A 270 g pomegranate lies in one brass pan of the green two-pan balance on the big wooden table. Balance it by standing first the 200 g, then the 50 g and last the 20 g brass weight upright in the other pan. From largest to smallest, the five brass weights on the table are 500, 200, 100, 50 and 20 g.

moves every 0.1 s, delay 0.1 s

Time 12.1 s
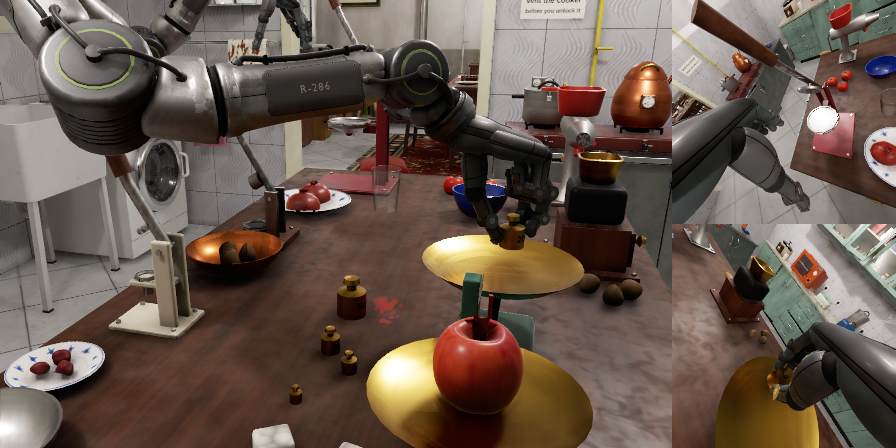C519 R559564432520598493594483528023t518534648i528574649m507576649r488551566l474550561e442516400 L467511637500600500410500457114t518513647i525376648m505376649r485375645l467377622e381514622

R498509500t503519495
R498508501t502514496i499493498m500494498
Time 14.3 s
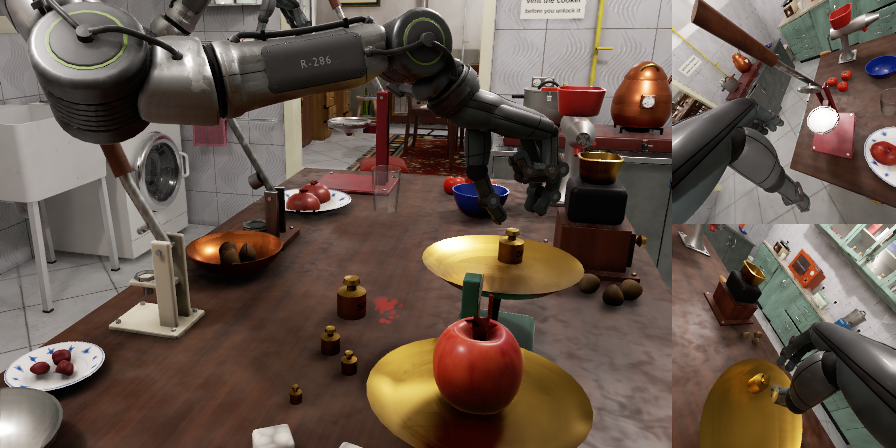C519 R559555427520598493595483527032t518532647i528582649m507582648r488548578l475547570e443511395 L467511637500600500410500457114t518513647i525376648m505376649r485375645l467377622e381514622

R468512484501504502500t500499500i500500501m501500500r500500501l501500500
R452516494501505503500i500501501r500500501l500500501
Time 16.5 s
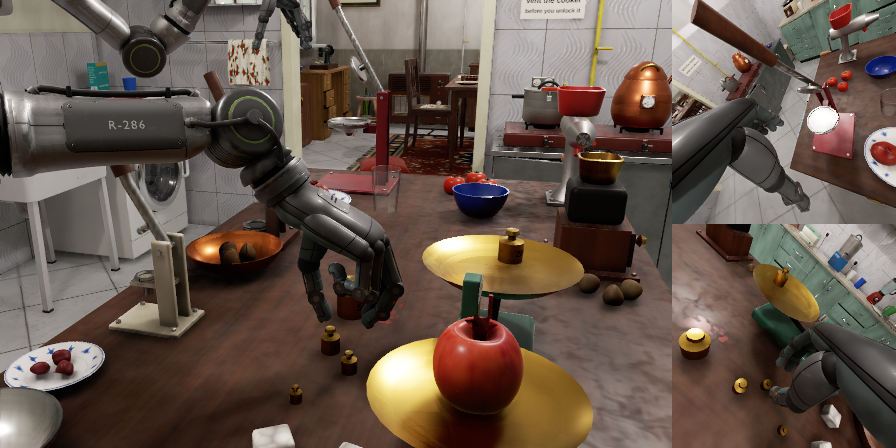C519 R505583408499600500600501493034t518530648i528582650m508582649r488548579l475547571e402517371 L467511637500600500410500457114t518513647i525376648m505376649r485375645l467377622e381514622

hold
hold
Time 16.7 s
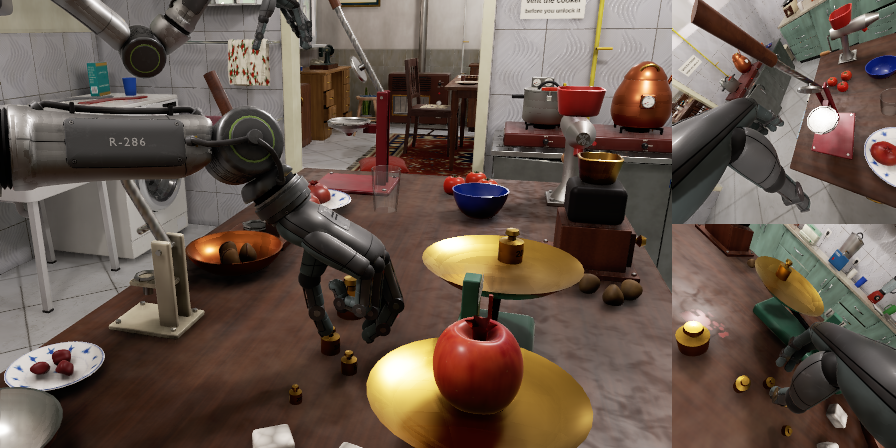C519 R505587408500600500600501492034t518530648i528582650m508582649r488548579l475547571e401519373 L467511637500600500410500457114t518513647i525376648m505376649r485375645l467377622e381514622

hold
R499506500
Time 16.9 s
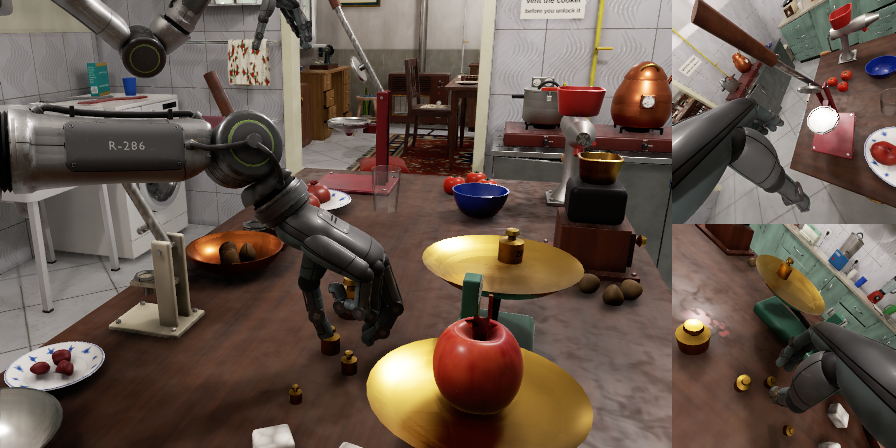C519 R505587408500600500600500492034t518530648i528582650m508582649r488548579l475547571e401519374 L467511637500600500410500457114t518513647i525376648m505376649r485375645l467377622e381514622

R499513500
R499522500
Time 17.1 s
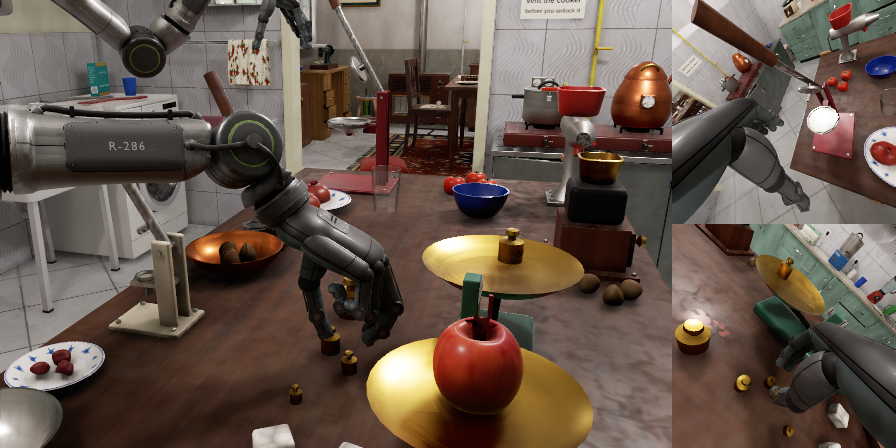C519 R505588408500600500600500492034t518530648i528582650m508582649r488548579l475547571e401519374 L467511637500600500410500457114t518513647i525376648m505376649r485375645l467377622e381514622

R499526501t500502500i500497500m500498500
R499524501499500499500t500505500i500493500m500494500
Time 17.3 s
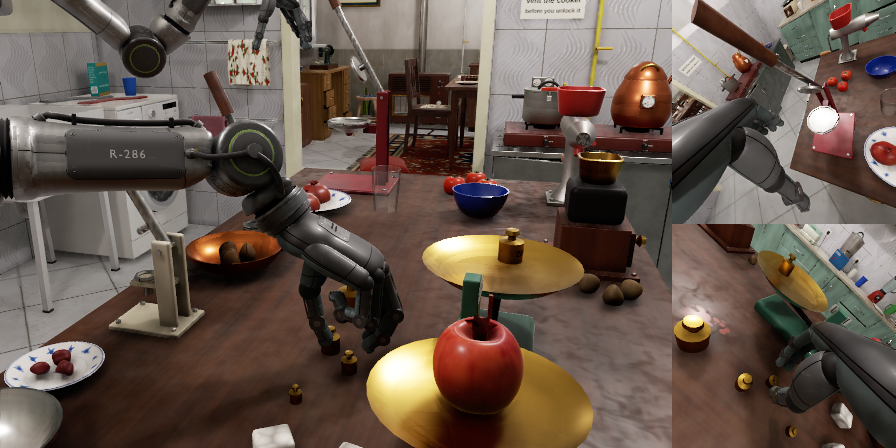C519 R505590408500600500600500492034t518530648i528582650m508582649r488548579l475547571e401521375 L467511637500600500410500457114t518513647i525376648m505376649r485375645l467377622e381514622

R499518500t500505500
R499511500t500505500i500493500m500494500
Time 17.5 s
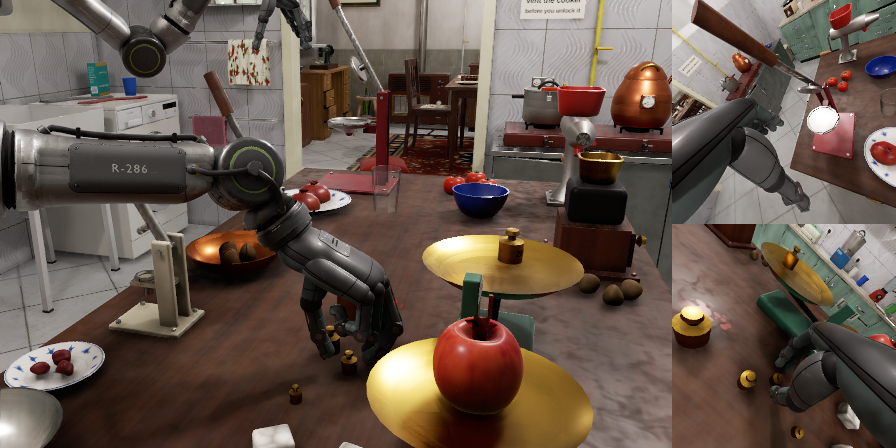C519 R505594408500600500600500492032t518531648i528580650m508581649r488548579l475547571e400523378 L467511637500600500410500457114t518513647i525376648m505376649r485375645l467377622e381514622

Rt500504500i500493500m500494500
Rt500504500i500493500m500494500
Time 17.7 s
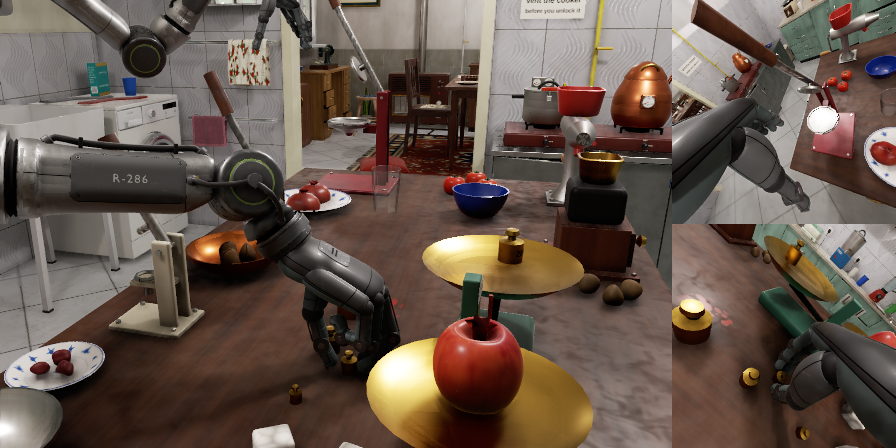C519 R505597408500600500600500492023t518535648i528575650m508576649r488548579l475547571e400525379 L467511637500600500410500457114t518513647i525376648m505376649r485375645l467377622e382514622

Rt500504500i500493500m500494500
Rt500504500i500493499m500494499
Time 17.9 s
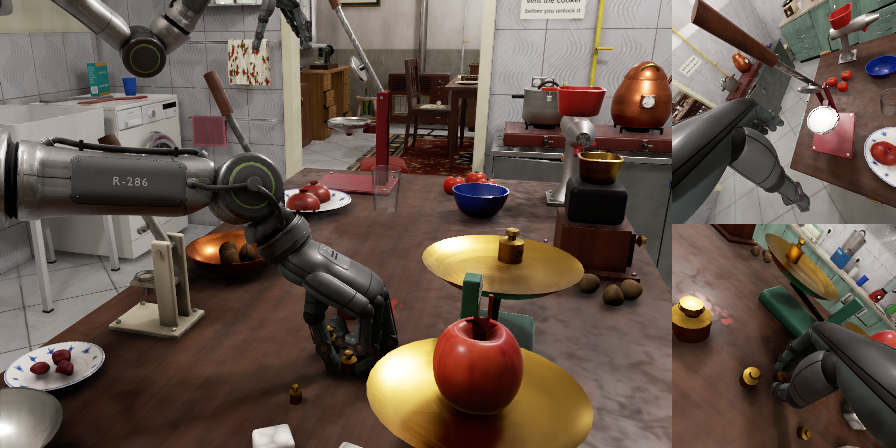C519 R505598407500600499600500492016t518537648i528570650m508572650r488548579l475547571e400525380 L467511637500600500410500457114t518513647i525376648m505376649r485375645l467377622e382514622

Rt499500500i500498499m500494500
Rt500503499i499496499m500498499
